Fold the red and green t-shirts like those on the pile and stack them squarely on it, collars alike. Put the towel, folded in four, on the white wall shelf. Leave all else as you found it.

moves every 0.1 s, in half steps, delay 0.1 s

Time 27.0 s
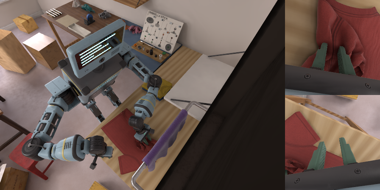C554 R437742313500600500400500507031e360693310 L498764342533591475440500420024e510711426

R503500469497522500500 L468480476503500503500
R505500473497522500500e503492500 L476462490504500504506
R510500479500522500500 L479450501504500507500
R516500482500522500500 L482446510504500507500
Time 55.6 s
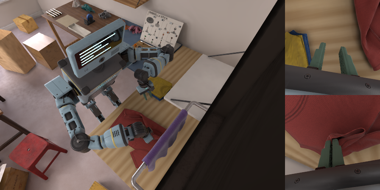C554 R504754349533593517444505583003e410706322 L500737415520597484413510452030e536694484

R490546482514508509500
R494530489508504506500
hold
hold
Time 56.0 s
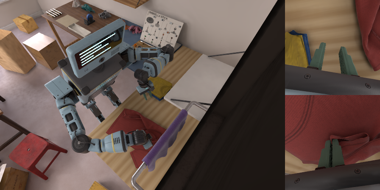C554 R502763345529592525448493585003e409712322 L500737415520597484413510452030e537694484

hold
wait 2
L487500496500486503504
L472500491500472506500
L465502487499466507500
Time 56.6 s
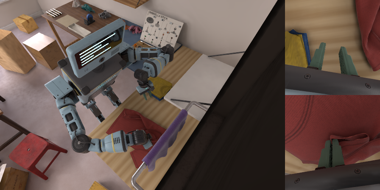C554 R502763345529592525448493585003e409712322 L499737415520597485415510449034e536694483

L468504487499466507500
L469504488499466507500
L469504488497466508500
L469504488497468508500
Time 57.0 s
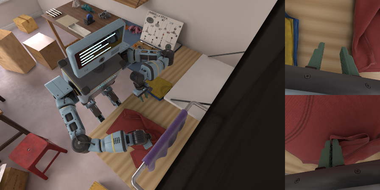C554 R502763345529592525448493585003e409712322 L492738412519598489430505429034e536694473

L469504488499468507500
L470506487499466507500
L470508487500466508500e493496470
L469508488498466510500e490488470
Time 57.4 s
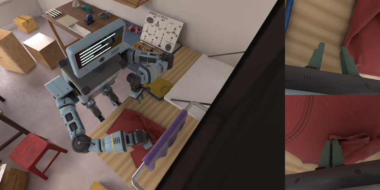C554 R502763345529592525448493585003e409712322 L486739410516598491447501415034e534695465

Re500494497 L470506487499468507500e492478474
L472506488499468507500e490488473
L473506487497468508500e490500476
L472510488497466508500e490506476
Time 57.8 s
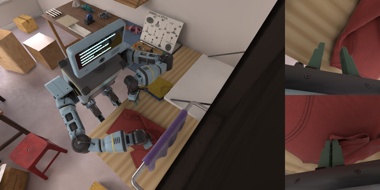C554 R502763345529592525448494585003e409711322 L479740407512599494473498404034e532692459

L473508487499466507500
L472510486499466507500
L473512487500466506500
L473512487500468503500
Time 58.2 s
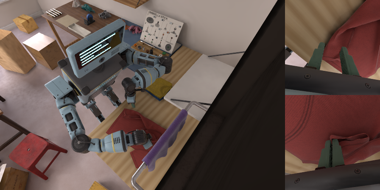C554 R502763345529592525448493585003e409711322 L473743404507600495499496400034e530694454

L473512487500468503500
L473514487500466503500
L476516487500466503500
L476518487500466503500
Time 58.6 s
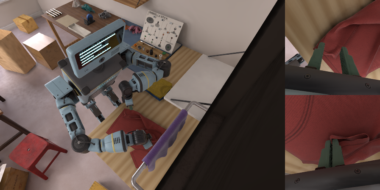C554 R502763345529592525448493585003e409711322 L468745402506600497521496402034e527696447

L476520487501466504500
L475520488501466504500
L476522487499466504500
L476522487499468504500e487508481
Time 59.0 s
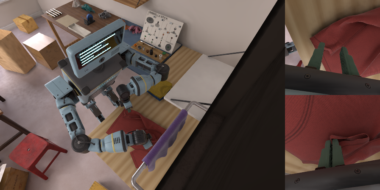C554 R502763345529592525448493585003e409711322 L462749399504600500548498412034e524699442

L476522487500466503500e486510480
L478522486500466503500
L479524487500468503500
L486516491500480503500
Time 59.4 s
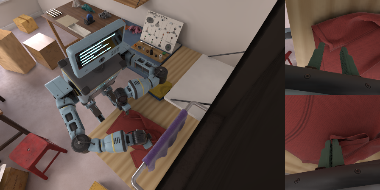C554 R502763345529592525448493585003e409711322 L456754396501600500569499427034e521702438

hold
hold
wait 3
L501498501
hold
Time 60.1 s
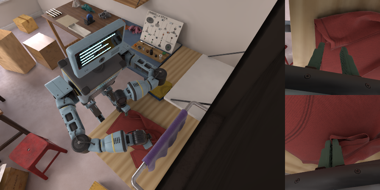C554 R502763345529592525448493585003e409711322 L455756395500600500575500434034e520704436

hold
hold
L497518491500492500500
L495536486500484500500
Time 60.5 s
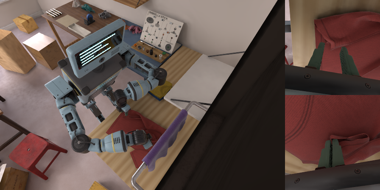C554 R502763345529592525448493585003e409711322 L455756395500600500575500434034e520704437

L496540490500488500500
L499532496500494500500
L500524500
L500516500
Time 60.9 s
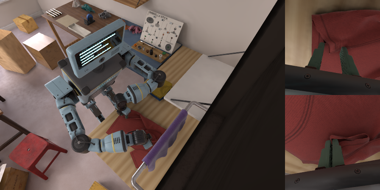C554 R502763345529592525448493585003e409711322 L454764393500600500580500440034e518708436

hold
hold
L500500500500500500490
L500500500500500500490
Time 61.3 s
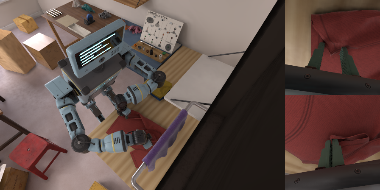C554 R502763345529592525448493585003e409711322 L454766393500600500580500440032e518709436

L500500500500500500490
L500500500500500500490
L500500500500500500490
L500500500500500500493
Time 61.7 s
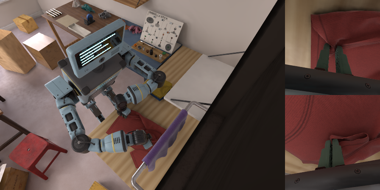C554 R502763345529592525448493585003e409711322 L454766393500600500580500440011e518709436

L500500500500500500494
hold
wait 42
L501500501
L500490506
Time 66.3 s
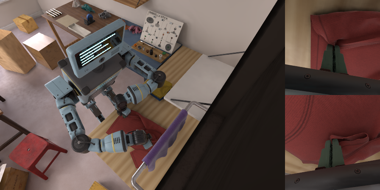C554 R502763345529592525448493585003e409711322 L454765393500600500580500440002e518709436

L498480510
L499484507
hold
hold
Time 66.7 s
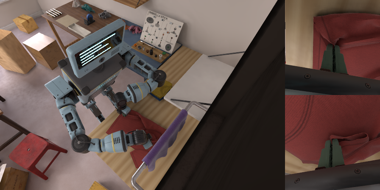C554 R502763345529592525448493585003e409711322 L454763394500600500580500440002e519708436

L500500500
R501496501499500499500 L499498501
R506476509493498496500 L498490510
R508456517486494491500 L498482518
R512446521482492490500 L500480523
R514448526480492491500 L501482524
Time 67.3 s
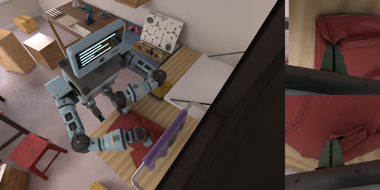C554 R503758347532593521446500584003e409708322 L454761396500600500580500440002e520707437

R517450528480492491500 L503482523500502500500
R519452531482492490500 L504482524
R522454534483492491500 L504482527
R525456537483492494500 L504484527
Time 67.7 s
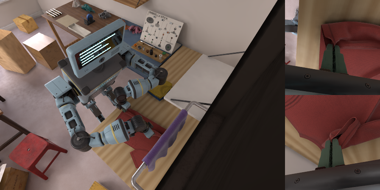C554 R506747353538592509442516580003e413701323 L454757401500600500580500440002e522705439

R528456543482494493500 L505484528
R529460544483494491500 L507486530
R532464547483494491500 L510486530
R532468547483494494500 L511488528
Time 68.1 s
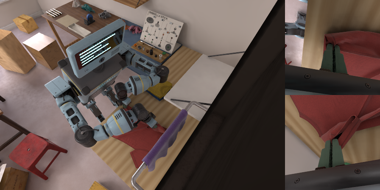C554 R512738362543590500439529574003e420694328 L455753408500600500580500440002e524703443

R533472548486494494500 L512492530e517488526
R533476548486494494500 L514494531
R535480550487496496500 L514494531
R536482551489496494500 L517494531
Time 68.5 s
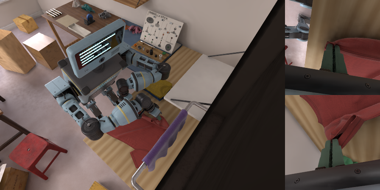C554 R519732373547588491438540567003e428689336 L458751414500600500580500440002e527701448

R538486553489496494500 L518496533501500501500
R535488550489496494500 L518496530
R524494533492496497500 L511498520
hold
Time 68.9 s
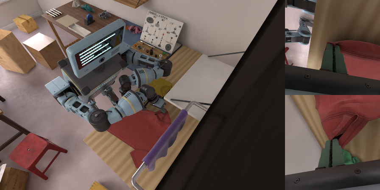C554 R527729384551585485437548561003e437686346 L462750421500600500580501440002e531701456

hold
hold
hold
hold
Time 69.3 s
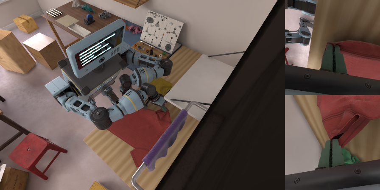C554 R528729385551585484437549560003e438686348 L462750422500600500580501440002e531701457

hold
hold
R497500497 L499500499
R485502479506502503500 L496504493501500499500
R471506459511504503500 L492506486503500497500
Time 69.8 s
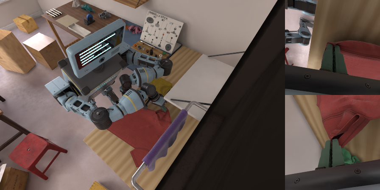C554 R528729385551585484437549560003e437686348 L462750422500600500580501440002e531701457

R465512450513506504500 L487508481504498496500
R465516453513504504500 L487510481504498496500
R468518456514504506500 L487510484503500497500
R471520456514506506500 L489510486503500497500
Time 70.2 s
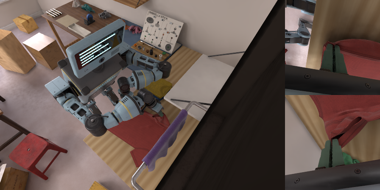C554 R521731375548587490438542566003e430689338 L460752418502600503580500440002e528702450

R474526459514506506500e468514467 L490512484503500497500
R472530460515506507500 L489514483503500497500
R474538462517506509500 L489514483503500497500
R475542463518506507500 L489516483503500497500
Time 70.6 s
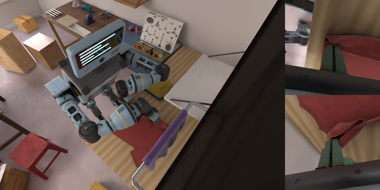C554 R515736366543590498439531573003e423693330 L458754415504600505580500440002e525703445

R478544463518506507500 L490516484503500497500
R478546466515506507500 L490516487503500497500
R482548470515506507500 L492518489503500497500
R485548473517504509500 L493518490504500496500
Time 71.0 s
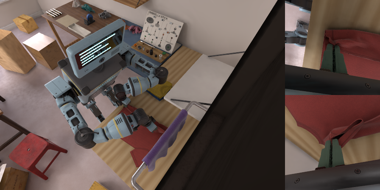C554 R510746358538592508441518579003e417700325 L455758411507599508580499440002e522705440

R486548474518506510500 L493518490506500497500
R486550477517506509500 L494518491506500497500
R488552479517506509500 L496520493504500496500
R490550482517504509500 L496518493504500496500
